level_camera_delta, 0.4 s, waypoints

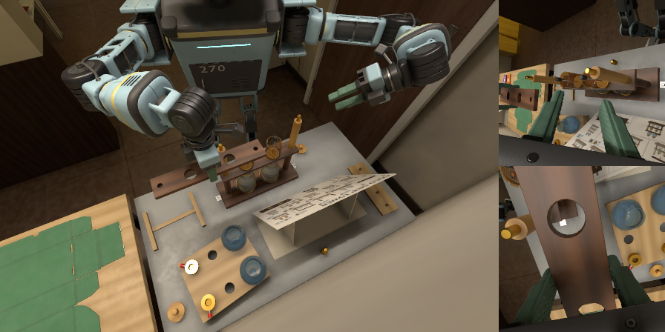R -107 526 312, 0 100 0, 43 0 -90, 57. L 247 456 489, -76 64 10, 64 75 13, 42. Base. Camera 1604, 0 86 52, 100 0 0

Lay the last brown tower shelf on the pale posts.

R511473592501500500490 L500500500 B500500500
